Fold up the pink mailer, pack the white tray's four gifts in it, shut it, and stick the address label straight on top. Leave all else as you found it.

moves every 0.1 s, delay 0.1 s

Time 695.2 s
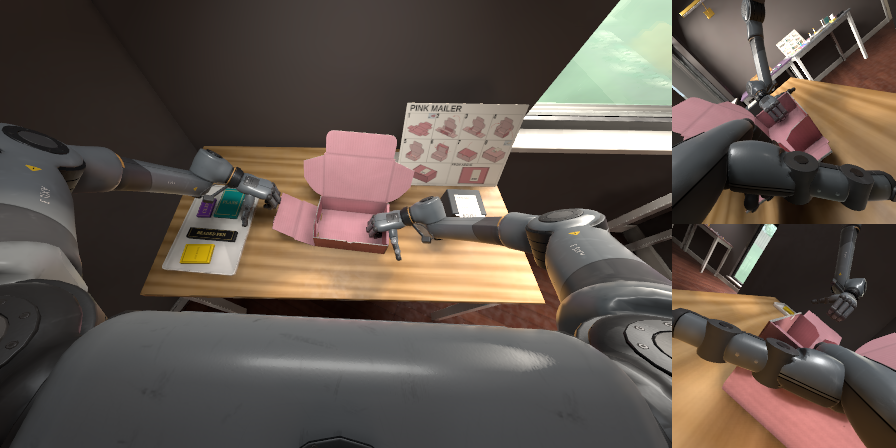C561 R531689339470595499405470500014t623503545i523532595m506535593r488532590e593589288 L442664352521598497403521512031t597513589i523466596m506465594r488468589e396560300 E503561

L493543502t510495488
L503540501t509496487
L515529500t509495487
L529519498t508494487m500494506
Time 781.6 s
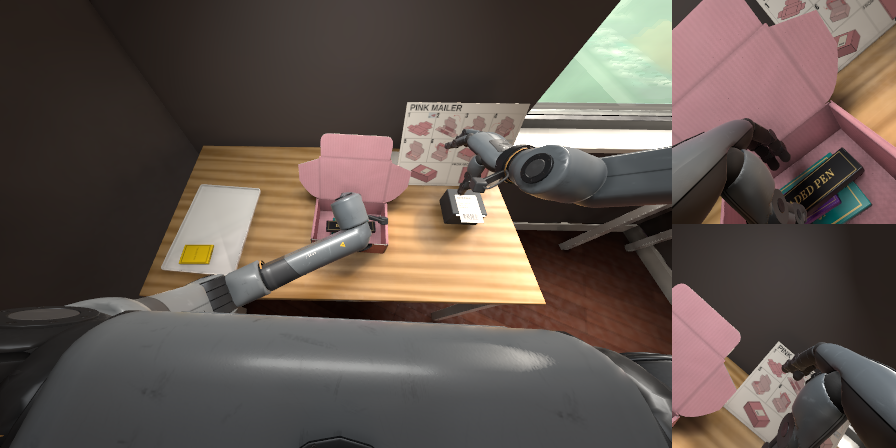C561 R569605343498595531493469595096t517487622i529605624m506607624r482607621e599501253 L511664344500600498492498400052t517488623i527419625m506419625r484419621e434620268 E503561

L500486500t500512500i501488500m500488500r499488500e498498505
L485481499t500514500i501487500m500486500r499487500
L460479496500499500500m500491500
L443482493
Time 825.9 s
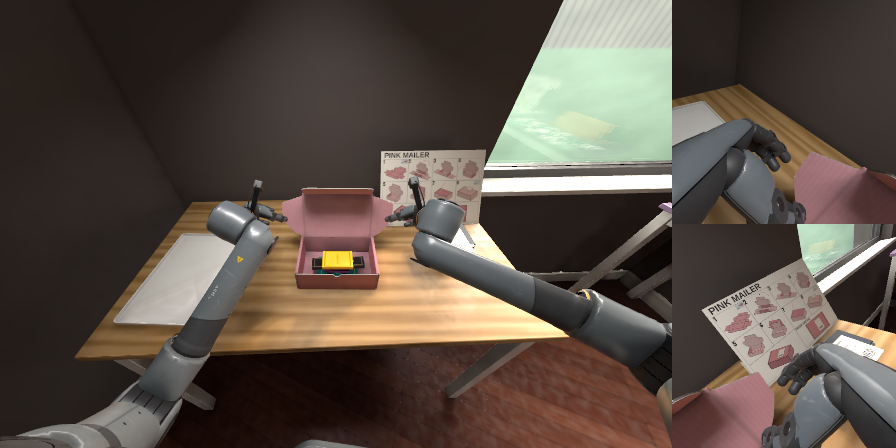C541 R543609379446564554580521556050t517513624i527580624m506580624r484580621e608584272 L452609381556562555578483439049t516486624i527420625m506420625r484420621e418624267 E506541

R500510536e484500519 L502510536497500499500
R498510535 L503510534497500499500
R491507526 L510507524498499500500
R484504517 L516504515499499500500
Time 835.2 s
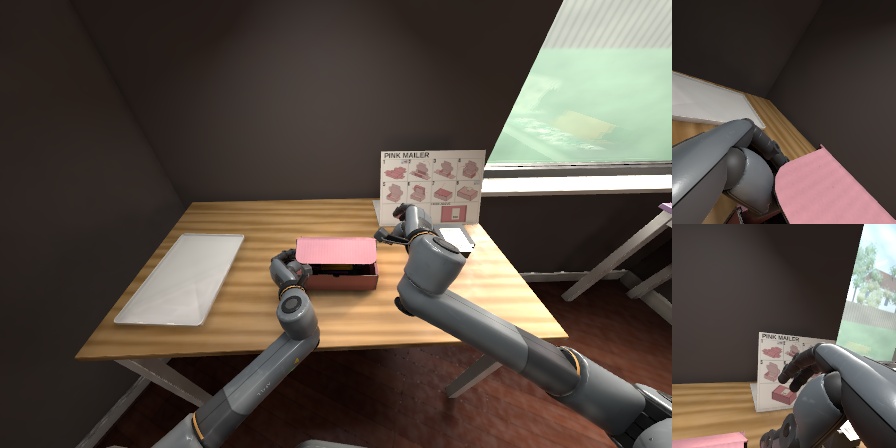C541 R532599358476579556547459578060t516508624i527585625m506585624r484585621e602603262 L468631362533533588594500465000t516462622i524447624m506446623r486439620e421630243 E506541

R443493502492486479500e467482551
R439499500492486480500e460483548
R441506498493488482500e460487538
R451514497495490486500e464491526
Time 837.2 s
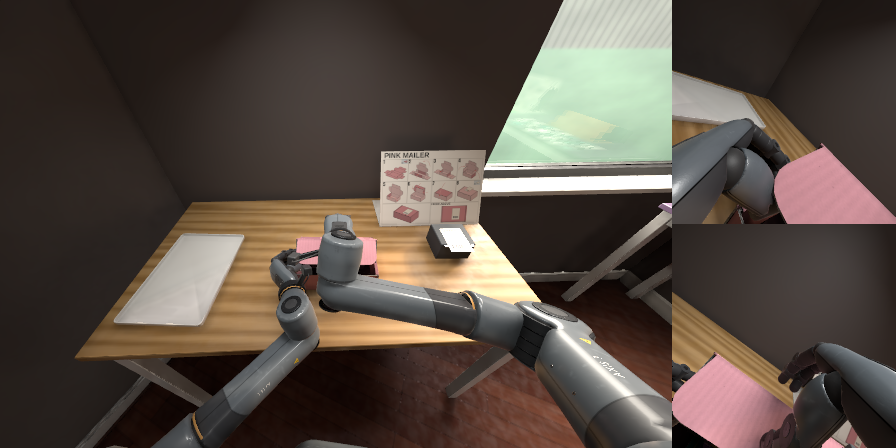C541 R496612357501593537502463593060t516508624i527585625m506585624r484585621e579597288 L468631362533534588594500465005t517466623i524444624m506444623r486437620e421630243 E506541

Rt501500500 Lr500496501
R500501500 Lt500502501m500496501r500501500
hold
hold
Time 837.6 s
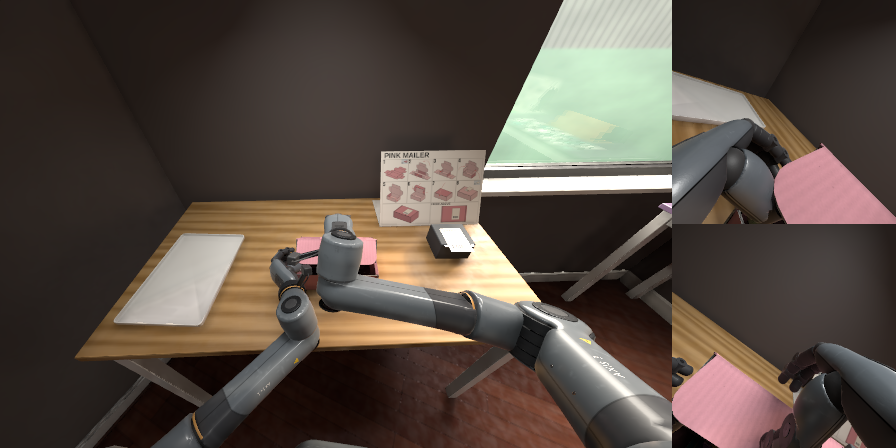C541 R496612357501593537502463593060t517508624i527585625m506585624r484585621e579597288 L468631362533534588594500465024t516474623i525433624m506434624r485431621e421630243 E506541

L498500494
L495500482
L492500475e485495479
L488499474500501500500e482493478
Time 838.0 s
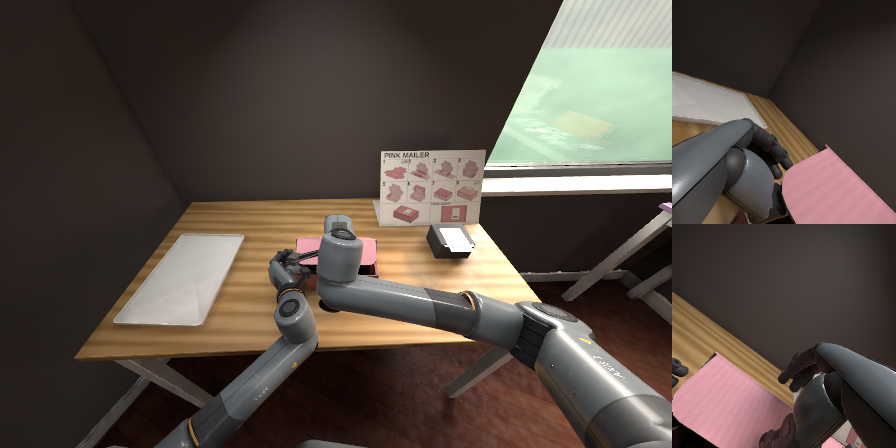C541 R496613357501593537502463593060t517508624i527585625m506585624r484585621e579597287 L467631358533534588594500465025t516474624i525432624m506433625r486432621e420629240 E506541

L483499479
L479500483
L479495488
Rt499501500 L481489491
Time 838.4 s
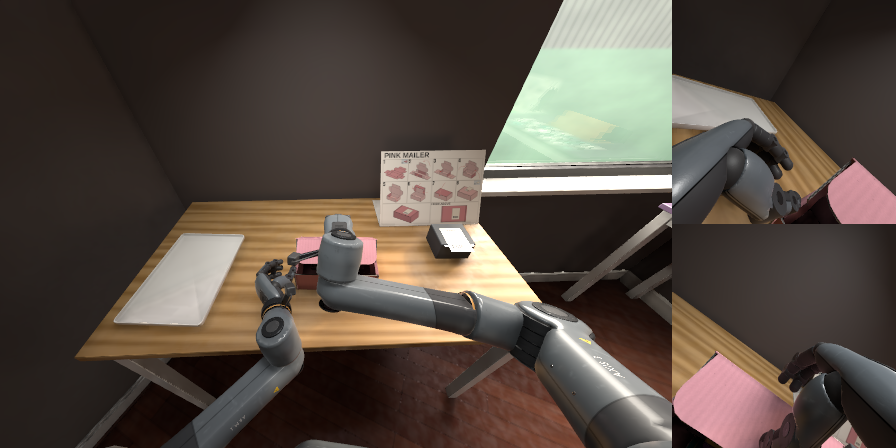C541 R496612357501593537502463593060t517508624i527585625m506585624r484585621e579597288 L461631349534534588593500464025t516474624i525432624m506433625r486432621e412626231 E506541

L484482493
L487476495e490494496
L492480498e493496500
L497490500
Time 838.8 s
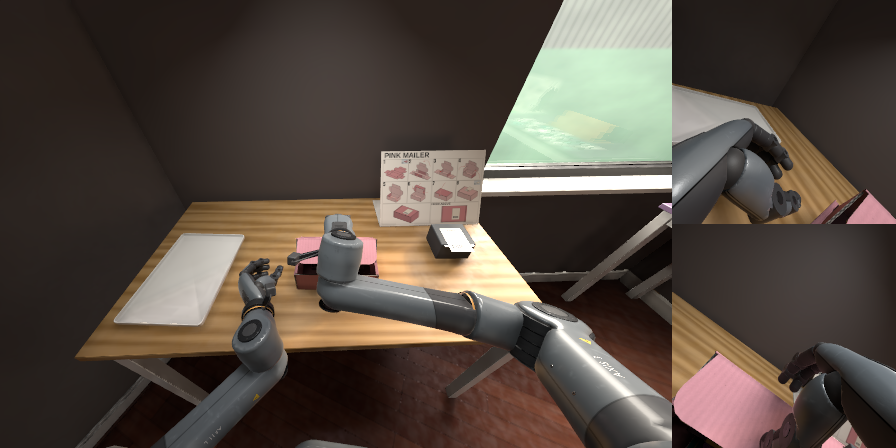C541 R496612357501593537502463593060t517508624i527585625m506585624r484585621e579597288 L454623346534534588593500464025t516474624i525432624m506433625r486432621e407622226 E506541

L499497500
hold
hold
L499502509497509503500t500505500i500495500m500495500r500495500
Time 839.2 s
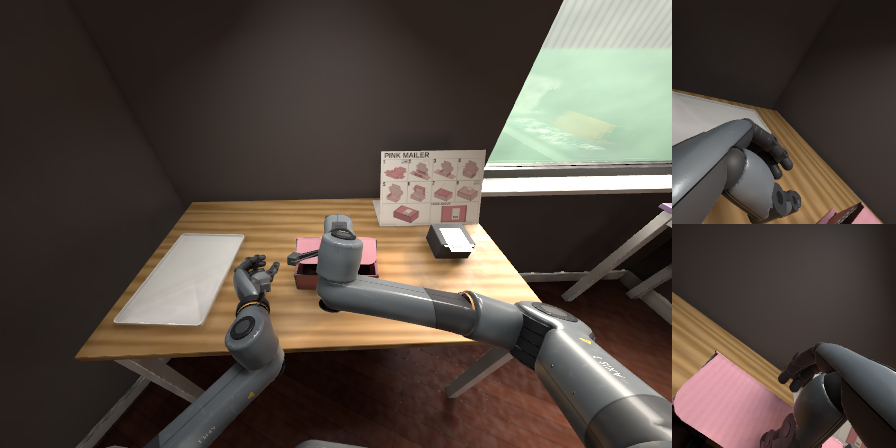C541 R496612357501593537502463593059t516509624i527585625m506585624r484585621e579597288 L453621345534534588593500464025t516474624i525432624m506433625r486432621e406622226 E506541

L498504518494519507500t500511500i501490500m500489500r499490500
L498504522493524509500t500515500i501485500m500485500r499488500e460474520
Rt501500500 L498503522493525509500t500517500i502484500m500483500r499486500e458468525
L498502522493525509500t500518500i502483500m500483500r498483500e459463529
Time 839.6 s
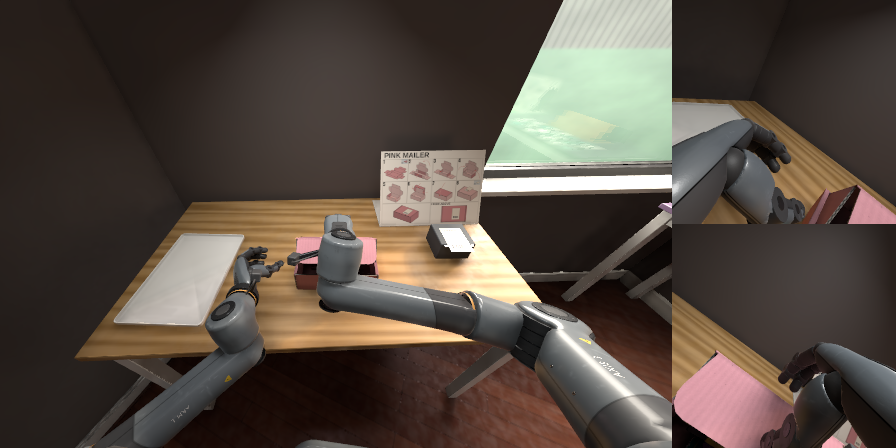C541 R496612357501593537502463593059t516509624i527585625m506585624r484585621e579597288 L453623352552545573580505440050t516486624i527420625m506420625r485421621e396616231 E506541

L499503522493524509500t500517500i501487501m500483500r499484500e463458532
L499503523493524509500t500517498i501487500m500483500r498482500e466452537
L499503522492524509500t501512498i501491500m500487500r499489500
L499503522492524509500i501492498r499493500
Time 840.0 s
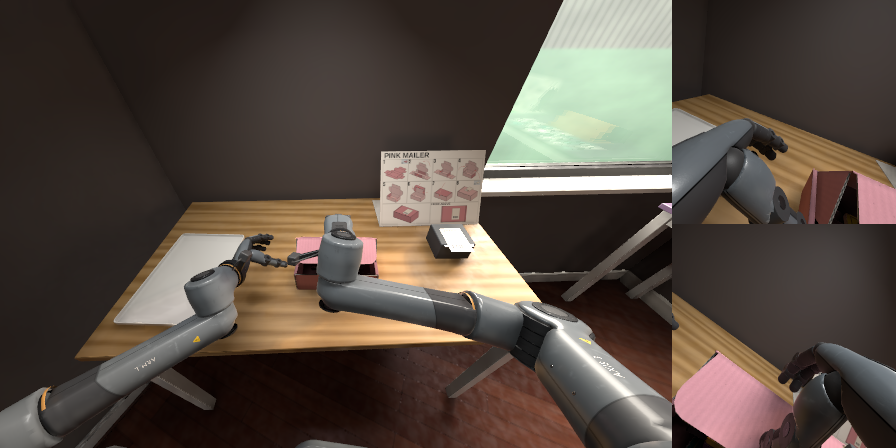C541 R496612357501593537502463593059t517509624i527585625m506585624r484585621e579597288 L453625361566559546553507415093t516508623i528400625m506397625r483398621e381599245 E506541

Rt500499500 L500503522493524509500r500496500
L499502521494522509500
L498502519494519508500
L498501517495517507500e506457536
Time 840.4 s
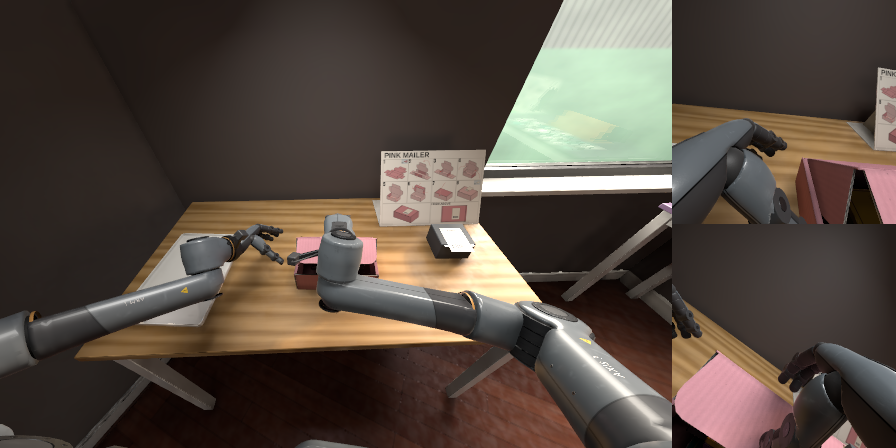C541 R496612357501593537502463593060t517509624i527585625m506585624r484585621e579597288 L454627369568571517521502402096t517512622i529398625m506393625r482393621e375576263 E506541

L498501516496515506500e509465531
Rt499500500 L498501514496513506500e511469529
L499501513496512506500e512477527
R500500500 L499502514495514507500e513493524
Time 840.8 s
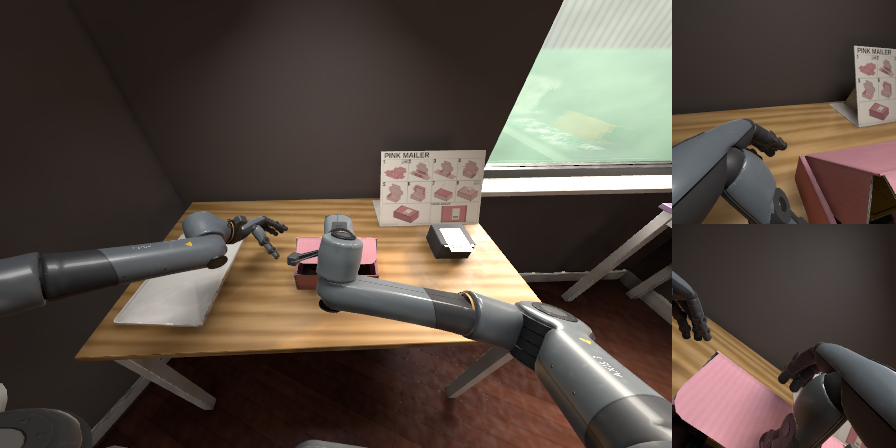C541 R496613357501593537502463593060t517508624i527585625m506585624r484585621e579597288 L453628374565576500502498400096t517513622i529398625m506393625r482393621e378560277 E506541

L502503516494518507500e516505526
L504503517494521508500
L504502520494523508500
Rt501500500 L503504521493523509500
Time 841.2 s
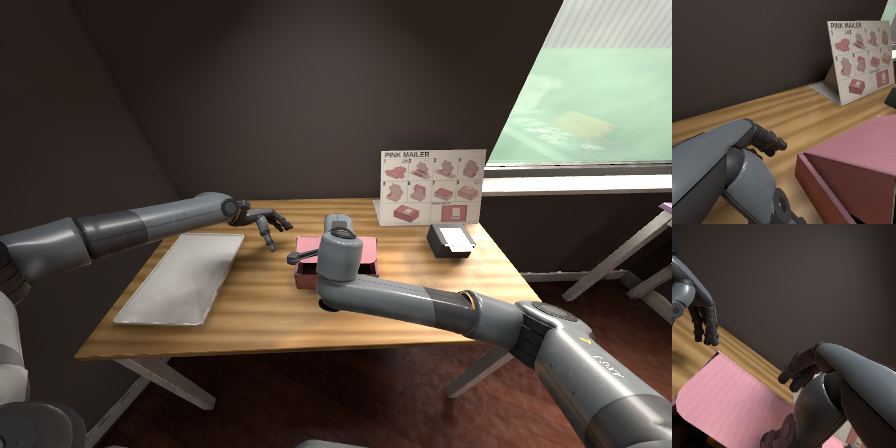C541 R496612357501593537502463593060t516508624i527585625m506585624r484585621e579597288 L453629381552582476474488404096t517513622i529398625m506393625r482393621e385560289 E506541

L504506520493523509500
L507508515495519508500
L512512507497511505500
L515516500499505502500
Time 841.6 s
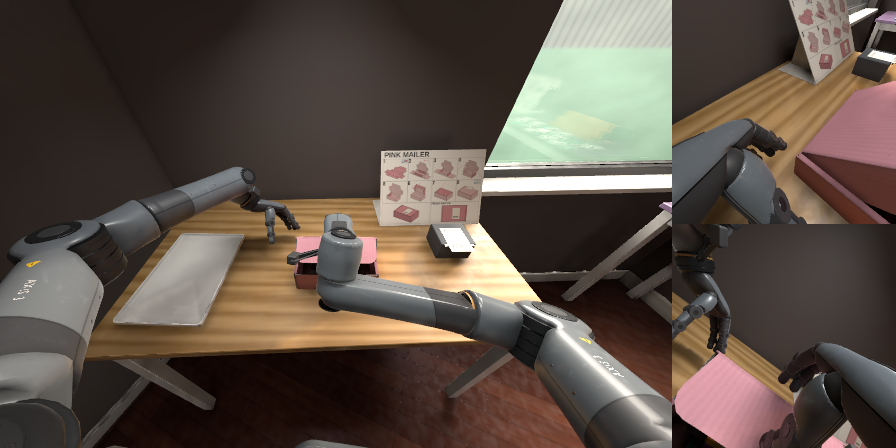C541 R496612357501593537502463593060t517508624i527585625m506585624r484585621e579597288 L455632387532584456449476417096t517513622i529398625m506393625r482393621e402568304 E506541

L517518496
L518519493500500501500
L516518488e498503498
L512514487
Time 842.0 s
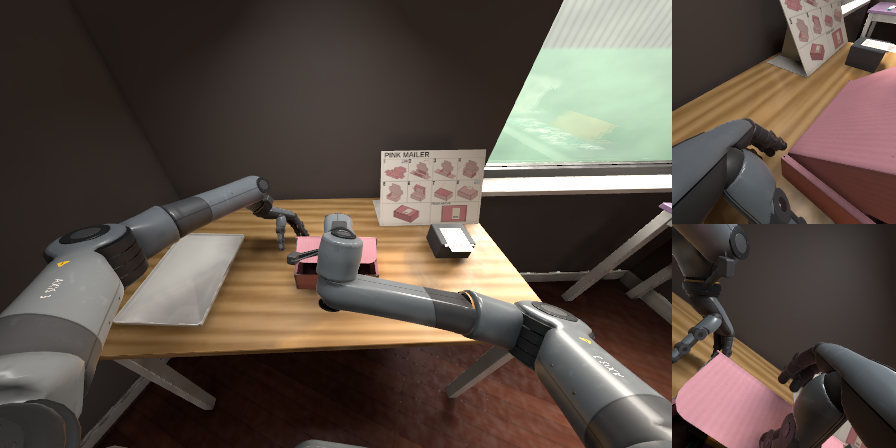C541 R496612357501593537502463593060t517508624i527585625m506585624r484585621e579597288 L463640385530584454447474419096t517513622i529398625m506393625r482393621e408571306 E506541

L505507492
Li500496499
hold
Li500496499
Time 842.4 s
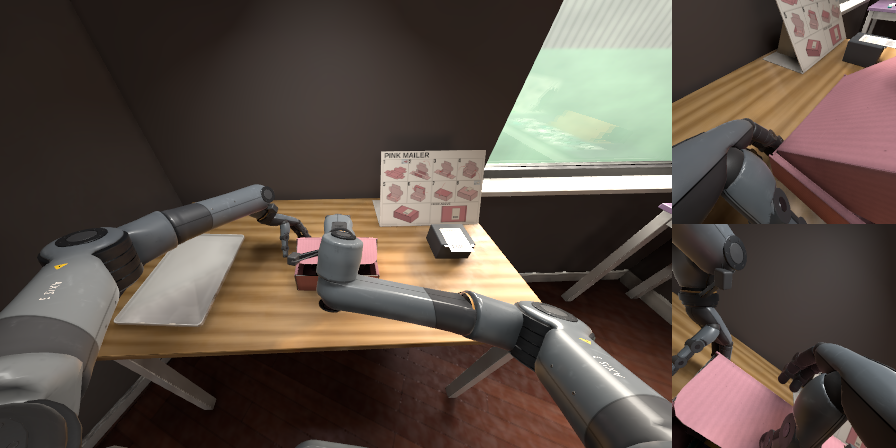C541 R496612357501593537502463593060t517508624i527585625m506585624r484585621e579597288 L465643383530584454448474419096t517513622i529395624m506393625r482393621e406572305 E506541

Li500499500
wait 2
R500508502500499500500
R500516504
R500520507 Li500501500
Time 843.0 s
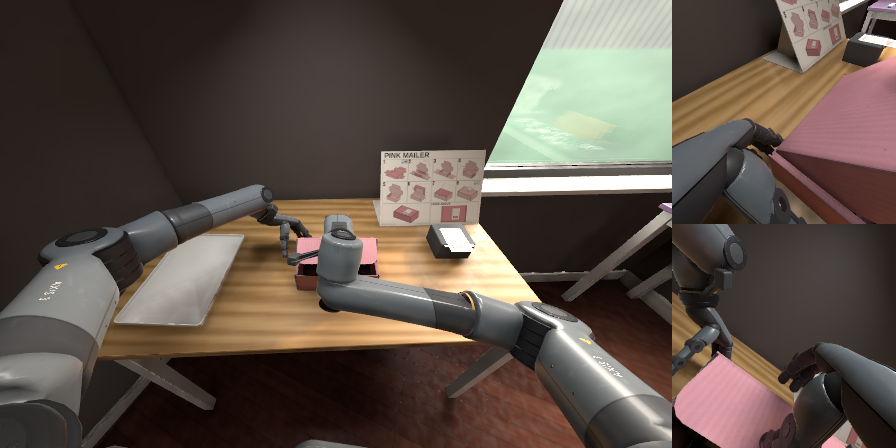C541 R496613357501593537502463593060t517508624i527585625m506585624r484585621e579597287 L465643383530584454448474419096t517513622i529393623m506393625r482393621e406572305 E506541

R500520510
R500520510t499500499e499502499
R500519508e500501499
R501520505t500501500
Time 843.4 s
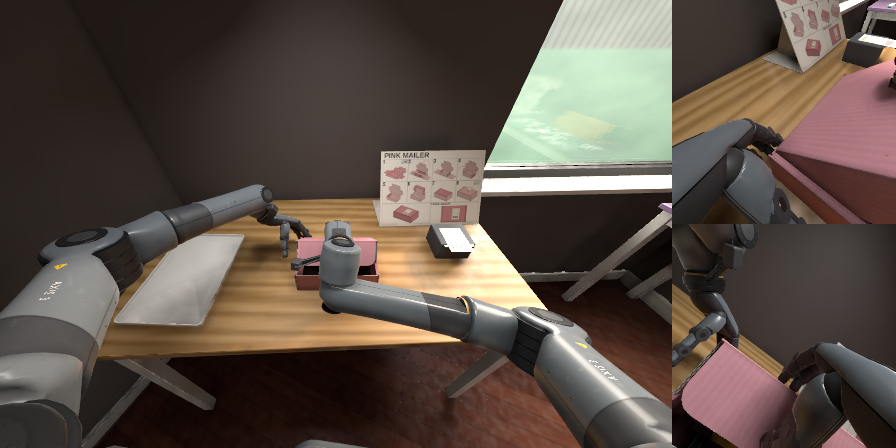C541 R495622361501593537502463593060t517508623i527585625m506585624r484585621e579599287 L465643383530584454448474419096t517513622i529394623m506393625r482393621e406572305 E506541

R501521502499500500500
R501519500495500500500
R501517498491500500500
R501514496486500500500
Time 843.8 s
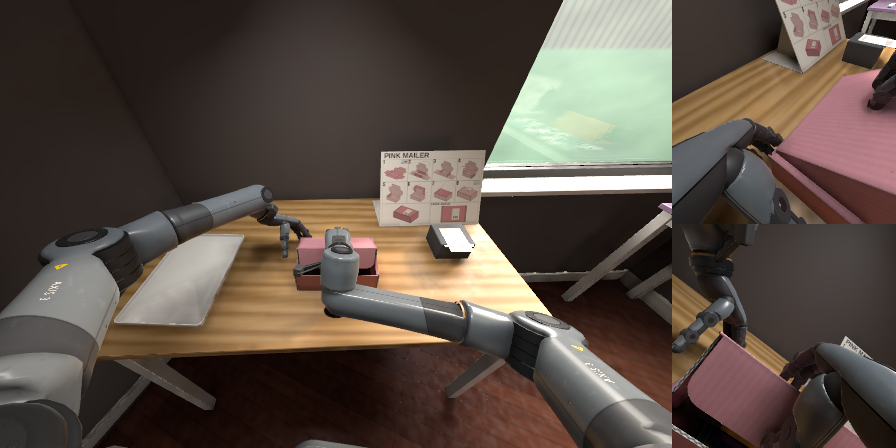C541 R495628362500593536502464593062t516506623i527585625m506585624r484585621e578600286 L464643383530584454448474419096t517513622i529394623m506393625r482393621e406572306 E506541

R501513494482500500500t501505501
R501512491481500500500t501506500i500498500m500499500r500495500
R500510486483500500500t501509500i500496500m500497500e496498504
R500509482487500500500t500508500i500495500r500501500
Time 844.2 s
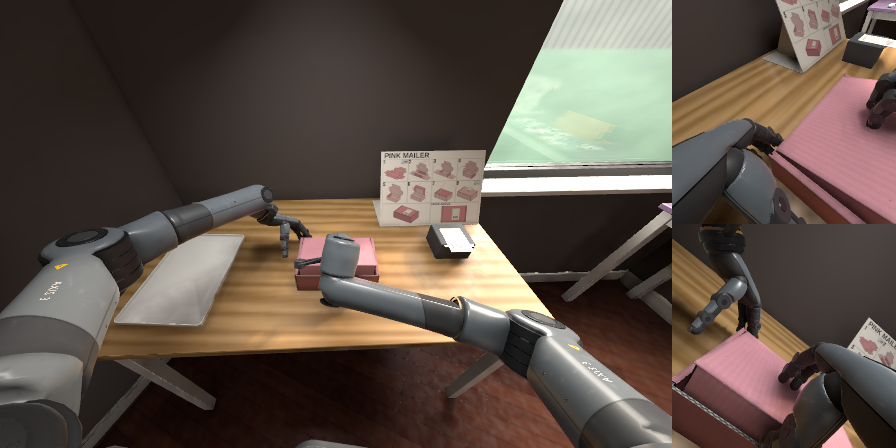C541 R496634358500599513501487599062t517509624i527585625m506588624r484584621e577601286 L465643383530584454448474419096t517513622i529394623m506393625r482393621e406572305 E506541

R500507482493500500500t500497500i500500501
R500505488497500500500i500501500
Ri500501500
hold
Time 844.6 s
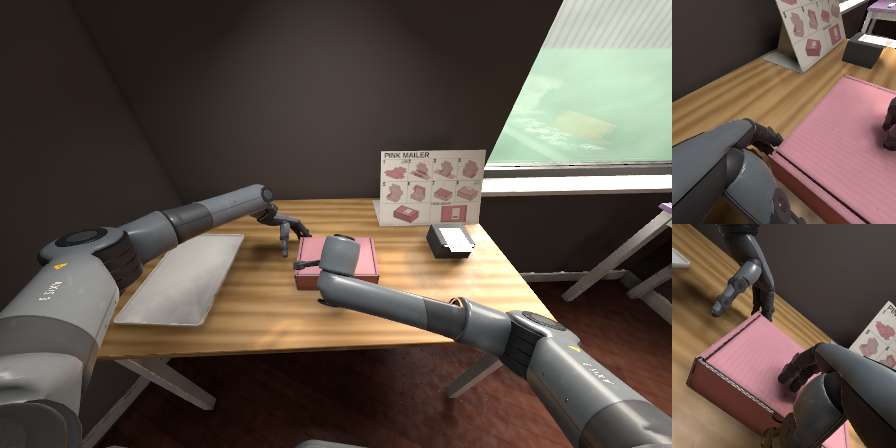C541 R495637351500600501501499600058t517511624i527586625m506585624r484585621e577601286 L465643383530584454448474419096t517513622i529394623m506393625r482393621e406572306 E506541

hold
Ri500498500m500500501
R500500500
R502490500 L495488502
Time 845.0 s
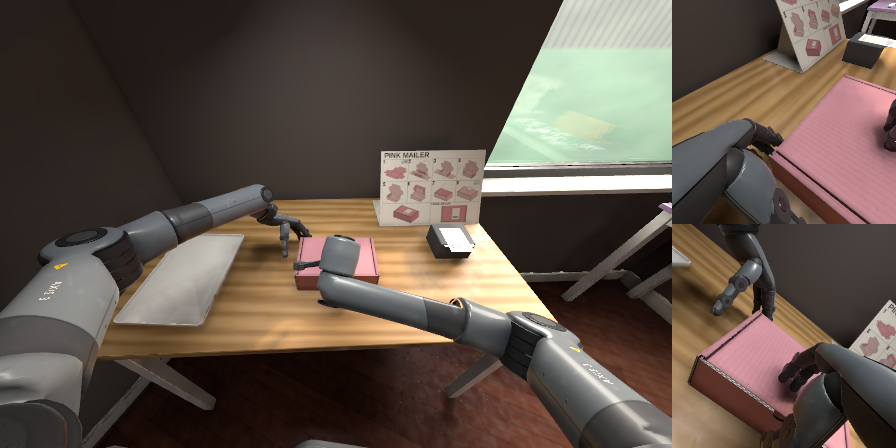C541 R495637351500600500501500600060t517509623i527586625m506585624r484585621e577601286 L465643383530584454448474419096t517513622i529394623m506393625r482393621e406572305 E506541

R504477501 L488473505
R508469501 L482464500
R514469500500501500500 L480463488
R519470499i500501500e515488501 L479465478e470476479
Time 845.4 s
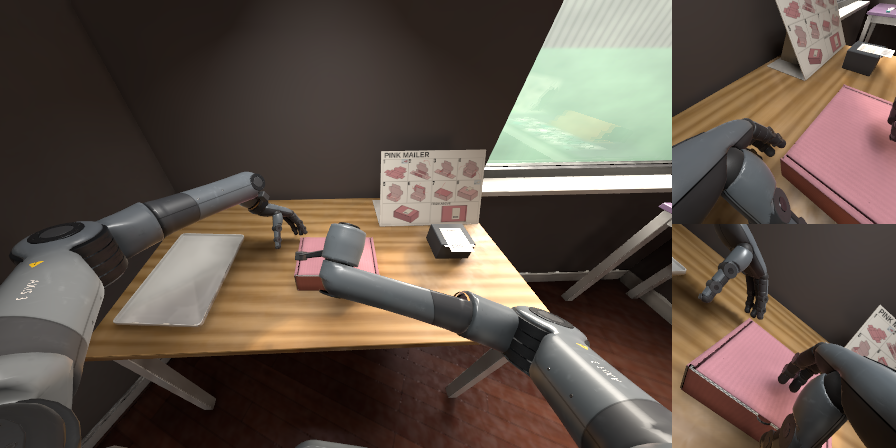C541 R498628350500600500501500600060t517508623i527584625m506585625r484585621e578599286 L459632382530584454448474419096t517513622i529394623m506393625r482393621e402568304 E506541

R522471499 L478466473
R523472500 L478466472
R523474500 L479468473
R517481500 L485477481
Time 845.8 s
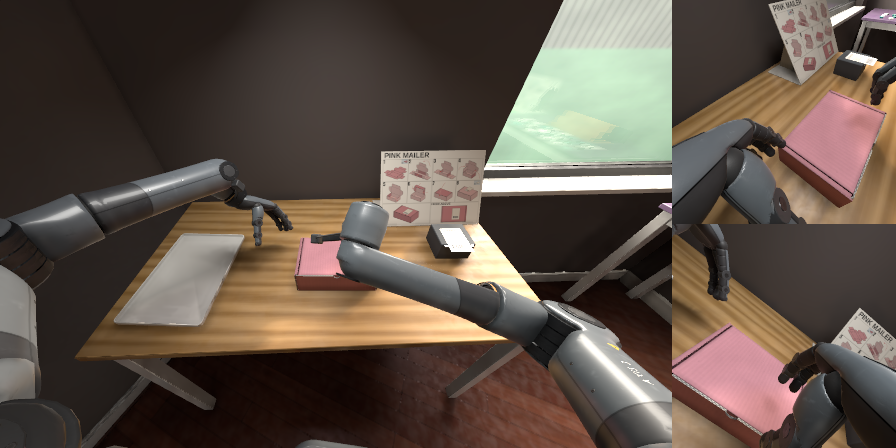C541 R507616350500600500502500600060t517508623i527585625m506585625r484585621e585595286 L450617371530584455448475418096t517513622i529394623m506393625r482393621e389558294 E506541

R507492500 L494490491
hold
hold
L500500501
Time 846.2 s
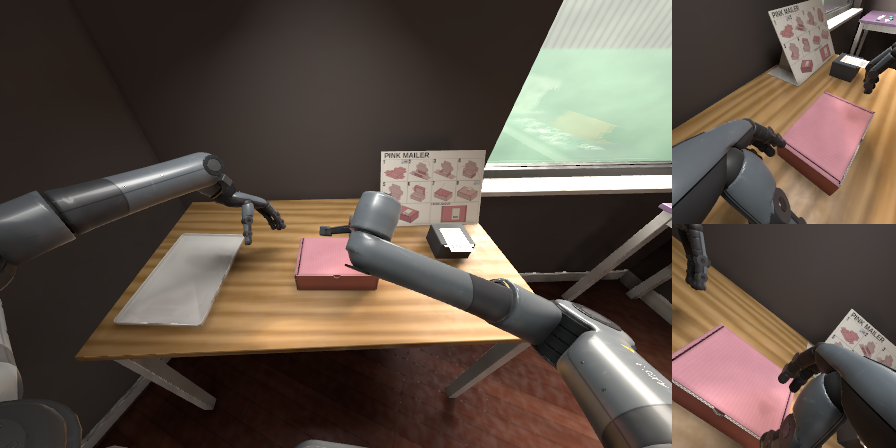C541 R511612350500600500502500600060t517508623i527585625m506585625r484585621e587593286 L447613368530584455448474419096t517513622i529394623m506393625r482393621e385554289 E506541

hold
hold
R500499499 L500499499
L500499500
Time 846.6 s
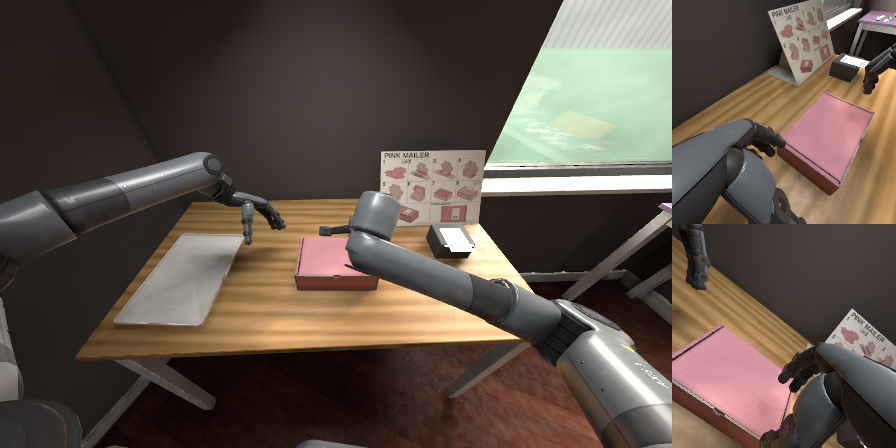C541 R511612350500600500502500600060t517508623i527585625m506585625r484585621e587593286 L447613368530584454448474419096t517513622i529394623m506393625r482393621e385554289 E506541

R500500499
hold
hold
hold
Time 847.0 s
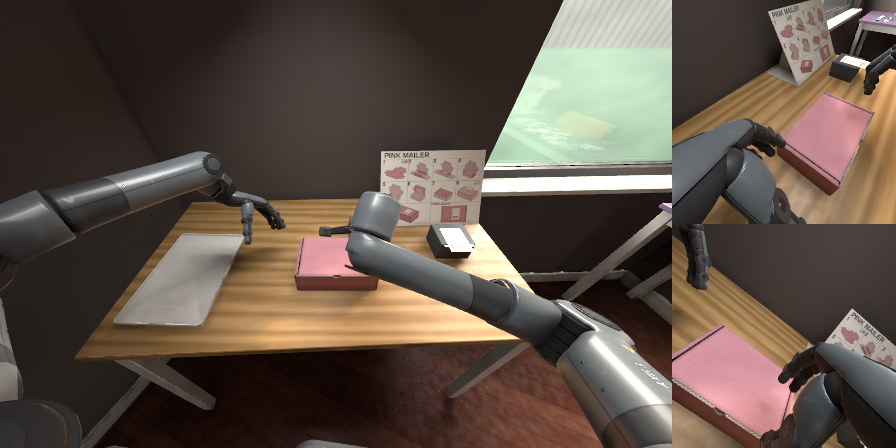C541 R510612350500600500502500600060t517508623i527585625m506585625r484585621e587593286 L447613368530584454448474419096t517513622i529394623m506393625r482393621e385554289 E506541

hold
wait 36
R516478501501500500500t500504500i500497500m500496499r500497500
R532456503503500500500t500510500i499491500m500491500r501491500
R540447503505500500500t500512500i499488500m500488500r501488500
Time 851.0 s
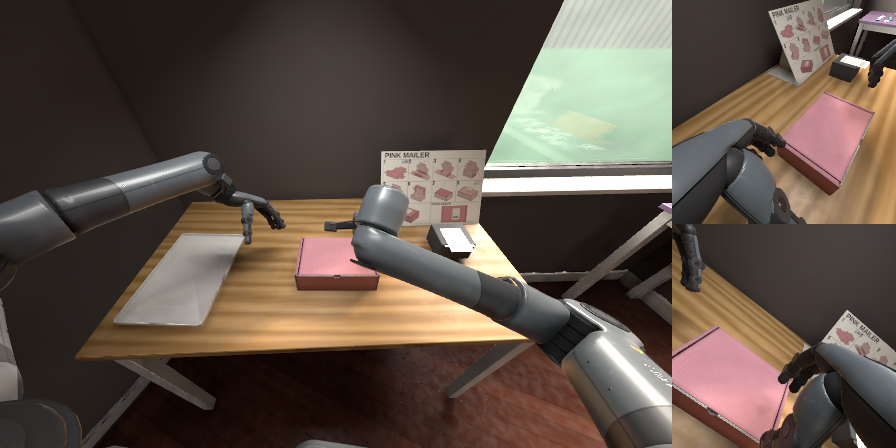C541 R513609350500600501502499600058t517509623i527585625m506584625r484584621e589592285 L447613368530584454448474419096t517513622i529394623m506393625r482393621e386554288 E506541

R541449502505500500500t500511500i499489500m500490500r501489500e525480492
R541450503505500500500t500507499i500496499m500498499r500494500e525480490
R542450503505500500500t500498500i500498500m500498500r500499500 L500500500
R543452503505500500500t500501500i500498500m500498500r500499500
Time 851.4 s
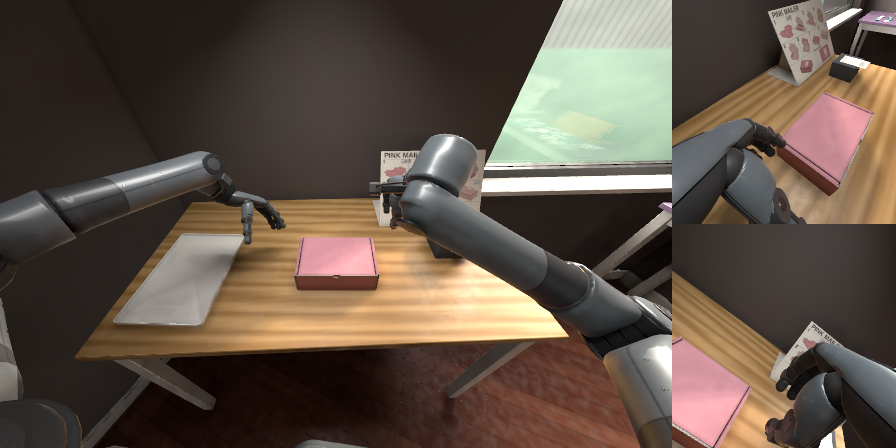C541 R532584352500600509501491600033t517523623i526572624m506573624r485571621e599584282 L447613368530584454448474419096t517513622i529394623m506393625r482393621e385554289 E506541

R545454504506500500500t501510498i499493499m500496499
R548458504507499500500t500501500i500499500m500499500
R551461504507499500500t500504500i500497500m500498500
R554466505508500500500t499497502i500502501m500501501
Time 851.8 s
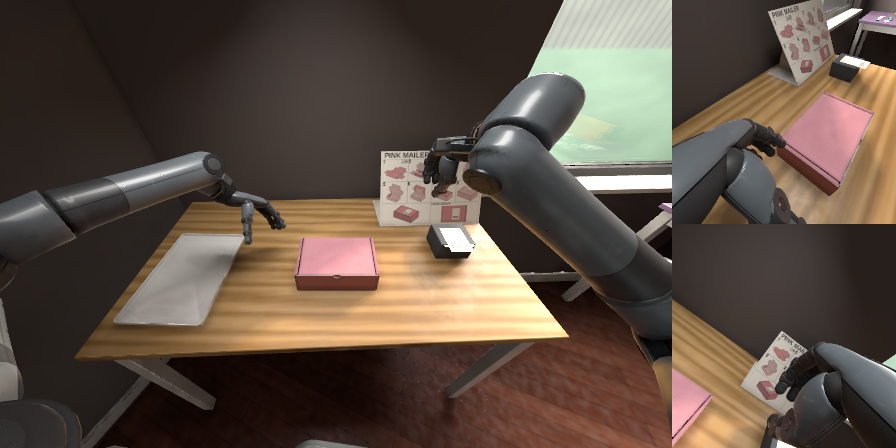C541 R552565354499598519500481598027t517526623i525568624m506570624r485570621e608578275 L447613368530584454448474419096t517513622i529394623m506393625r482393621e385554288 E506541

R556474506510500499500t499498500
R558490507512500499500t500498500i500502500m500501500
R558508507512500500500t500499500
R552528507512500500500
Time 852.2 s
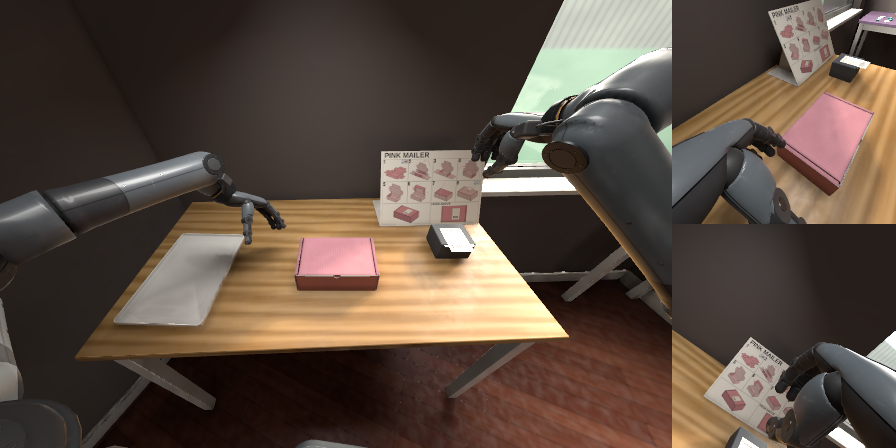C541 R576557357499594534500466594029t517524623i526570625m506570625r485570621e615578264 L447613368530584454448474419096t517513622i529394623m506393625r482393621e386554289 E506541

R543544507512500500500
R531555506510500499500
R523561505509500499500
R516563505508500500500
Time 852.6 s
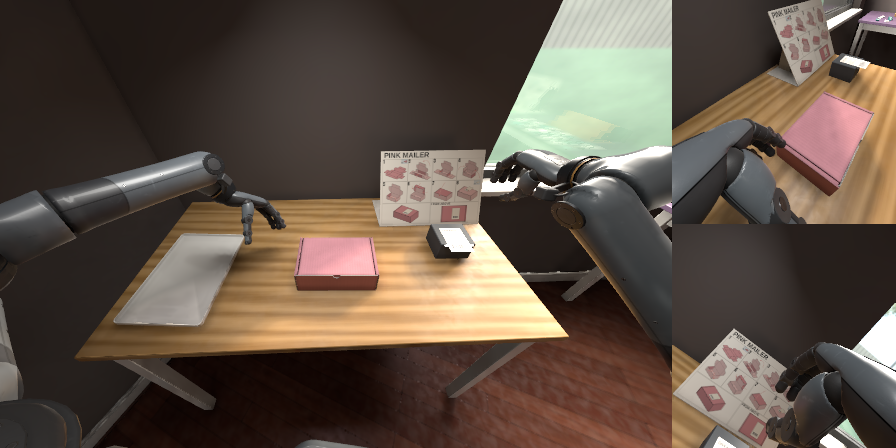C541 R593575360499588548499452588030t517524624i526570625m506570624r485570621e615593246 L447613368530584454448474419096t517513622i529394623m506393625r482393621e385554289 E506541

R512565504507500500500
R509565503506500500500
R506566503505500500500
R504566503505500500500
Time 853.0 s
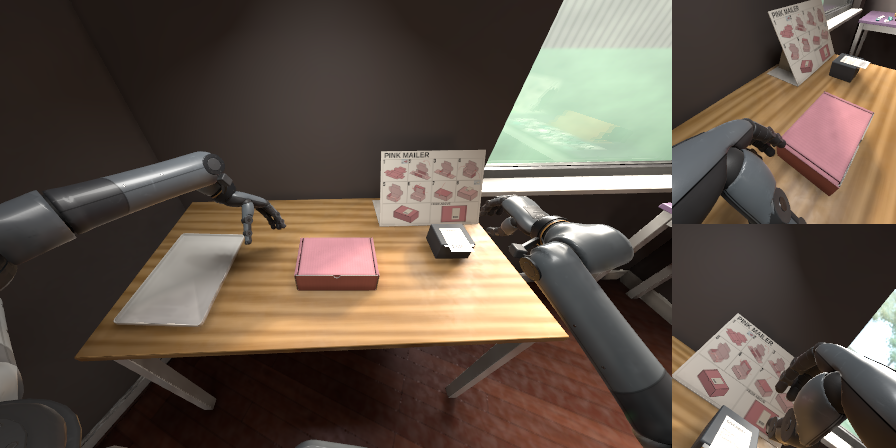C541 R598603363499582557499443582030t517524624i526570625m506570624r485570621e607608233 L447613368530584454448474419096t517513622i529394623m506393625r482393621e385554289 E506541

R502565503505500500500
R501565503505499500500
R501561503504499500500
R501538501503500500500
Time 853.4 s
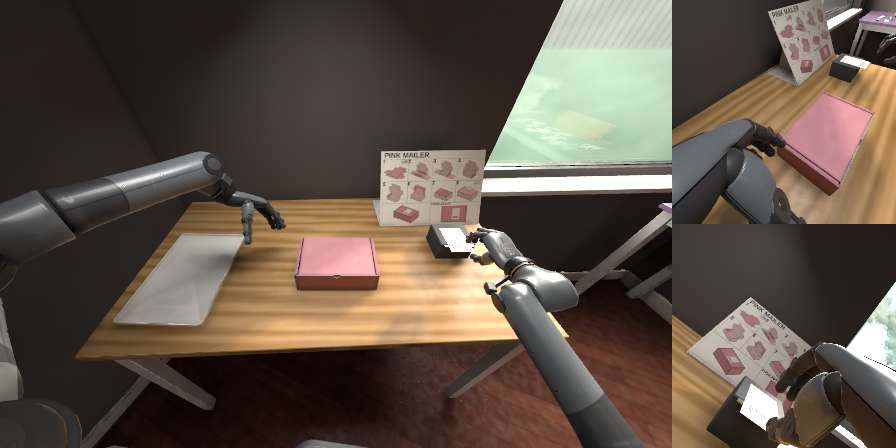C541 R600631364498578563498437578030t517524624i526570625m506570624r485570621e597618227 L447613368530584454448474419096t517513622i529394623m506393625r482393621e385554289 E506541

R500513500
hold
hold
hold
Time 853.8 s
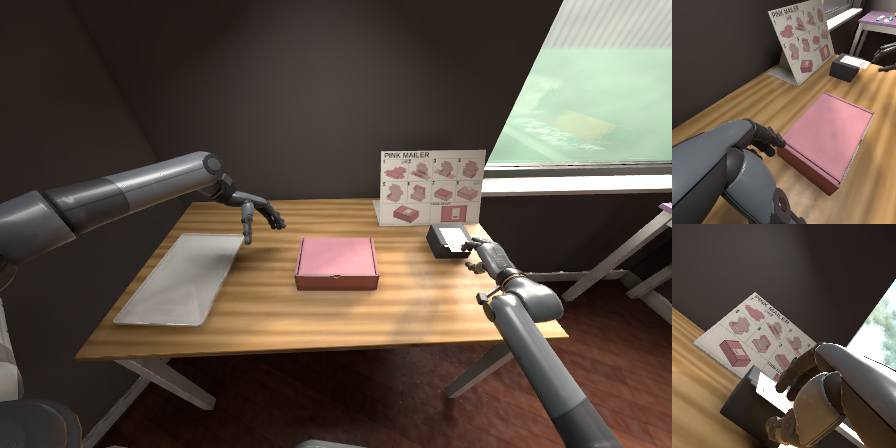C541 R600637365498577564499436577030t517524624i526570625m506570624r485570621e594620227 L447613368530584454448474419096t517513622i529394623m506393625r482393621e385554289 E506541

hold
R501500501
hold
hold
hold
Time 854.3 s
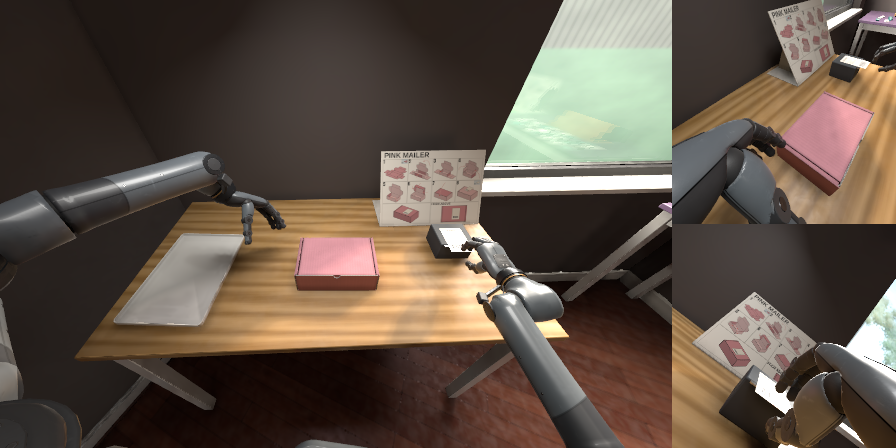C541 R600637365498577564499436577030t517524624i526570625m506570624r485570621e594620227 L447613368530584454448474419096t517513622i529394623m506393625r482393621e385554289 E506541

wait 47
R502506510
R503511519
R502509522
R501505519
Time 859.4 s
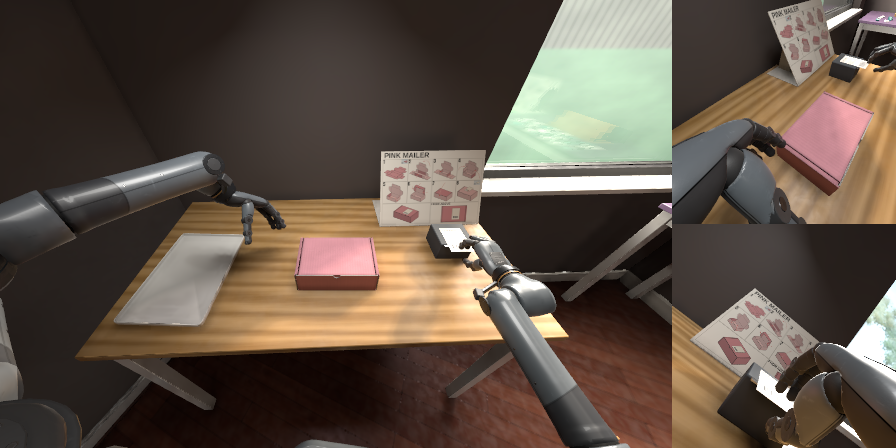C541 R601639369498577564499436577030t517524624i526570625m506570624r485570621e594620232 L447613368530584454448474419096t517513622i529394623m506393625r482393621e385554289 E506541

R500501516500501499500
R499500514
R499500509500500500500
hold
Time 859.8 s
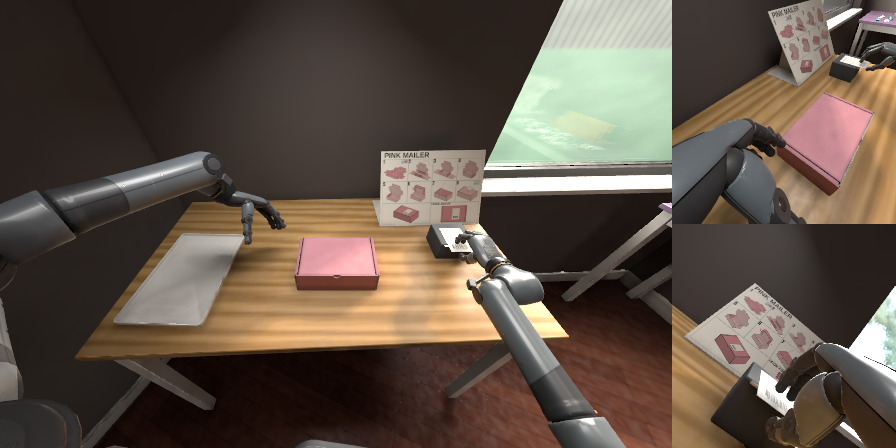C541 R601640377499577564499436577030t517524624i526570625m506570624r485570621e592620239 L447613368530584454448474419096t517513622i529394623m506393625r482393621e385554289 E506541

hold
hold
hold
hold
hold
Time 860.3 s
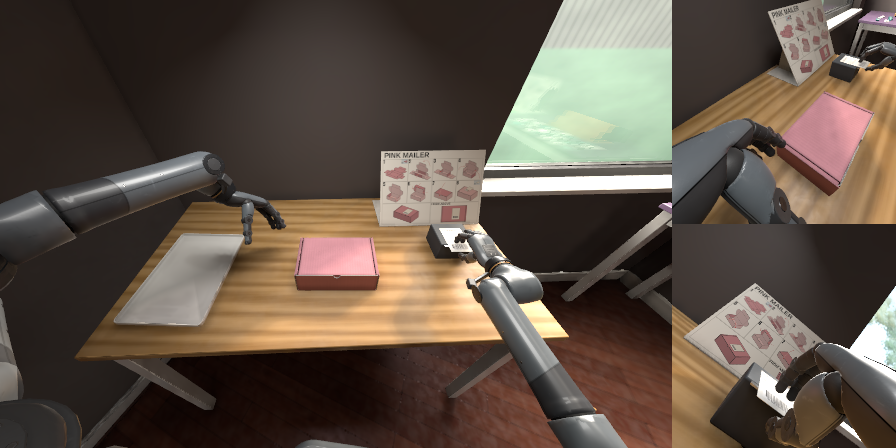C541 R601641377499577564499436577030t517524624i526570625m506570624r485570621e593620240 L447613368530584454448474419096t517513622i529394623m506393625r482393621e385554289 E506541

hold
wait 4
Rt500502500i500499500m500499500r500498500 L510502505505504501500t500493502i500504502m500502500r500502500
Rt500505500i500495500m500495500r500495500 L520503510509508503500t500487502i499512502m500507500r501507500
R500500500t500505500 L524504513510510504500t500483501i498516501m500512499r501511500
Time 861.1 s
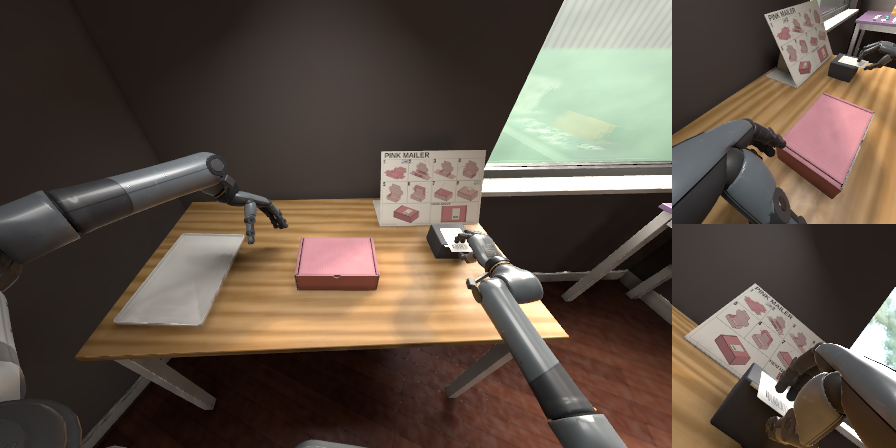C541 R601640377499577564499436577028t517525624i526569625m506570624r485569621e593620240 L450613369527586457445477420096t517509623i529396624m506394625r482395621e386555289 E506541

Rt500505500i500495500m500495500r500495500 L524505513510510503500m500511500r501511500
Rt500504500i500495500m500495500r500495500 L524505512511509503500t499490500i499509500m500511500r501511500e511502513
Rt500504500i500495500m500495500r500495500 L523505512511509503500t499489500i499511500m500512500r501511500
Rt500504500i500495500m500495500r500495500 L523504512511510503500t500486500i499511500m500512500r501511500
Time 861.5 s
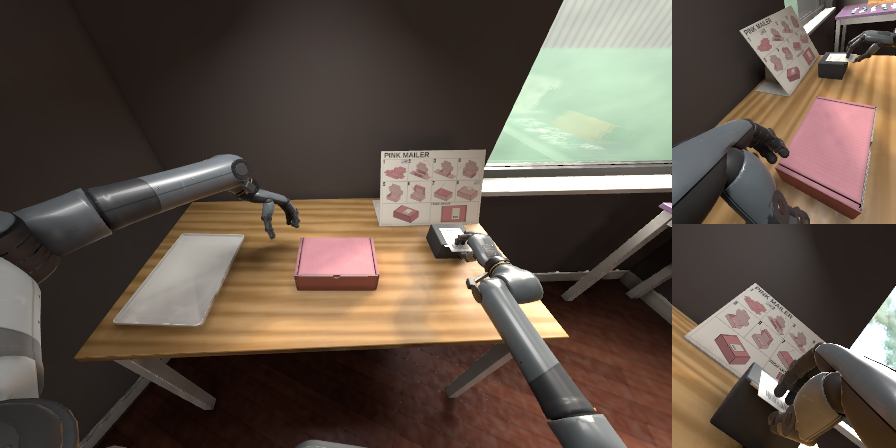C541 R601641377499577564499436577015t517531624i525562625m506563625r486563621e592620240 L459616375517593468435486426064t517492624i527414625m506409625r483409621e391557295 E506541

Rt500505500i500495500m500495500r500495500 L523505512511510504500t500489500i499510500m500512500r501511500
Rt500505500i500495500m500499500r500495500 L523505512511509504500t500498500i500505500m500512500r501511500
Rt500501500i500498500m500499500r501494500 L523505512511509503500t500499500i500505500m500505500r500505500
Rt501506497i500496498m500497498 L523505513510509503500t500498500m500505500r500505500
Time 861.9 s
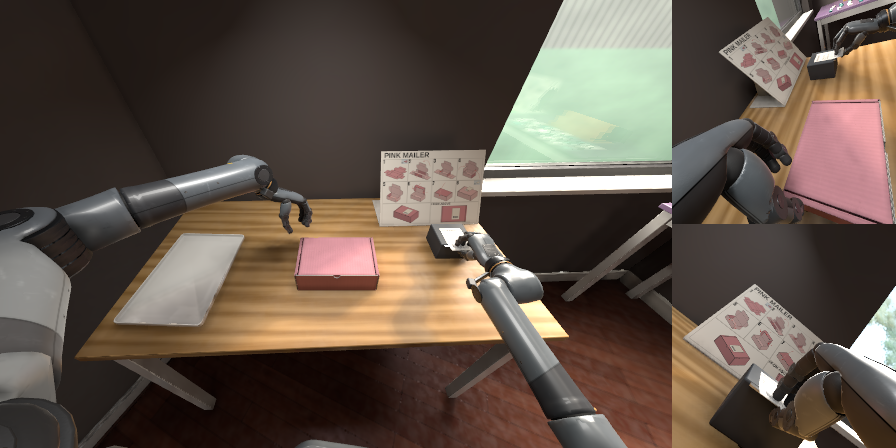C541 R601640377499577564499436577008t517534624i524558625m506560625r487556621e592620240 L469618381508598481425493434041t517482624i526425625m506425625r485423621e397559301 E506541

R500500499t501508497i500495498m500496498r500498499 L523505513510509503500t500501500i500501500m500501500
R500494498t501509498i500494498m500496499r500497499 L523505512511509503500t500496499i500504499m500503499
R500487495m500496499 L523505512511510503500t500498500i500501500m500501500
R500482493t501505499i499493498r500497499 L523505511511510503500
